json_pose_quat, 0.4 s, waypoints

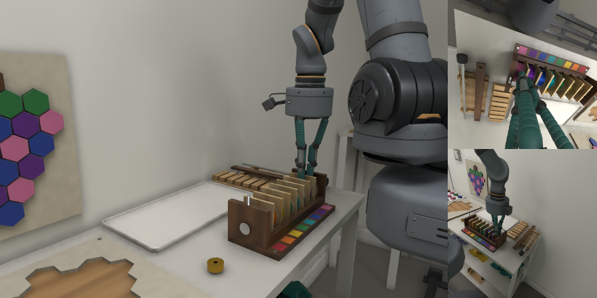R 344 -50 83, 0 0 -100, -87 50 0, 10. Base. Camera 53 609 308, 61 -76 -23, -78 -63 0
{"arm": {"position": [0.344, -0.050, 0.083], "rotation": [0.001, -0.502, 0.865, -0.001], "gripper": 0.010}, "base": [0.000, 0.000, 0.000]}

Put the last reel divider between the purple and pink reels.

{"arm": {"position": [0.344, -0.049, 0.083], "gripper": 0.024}}
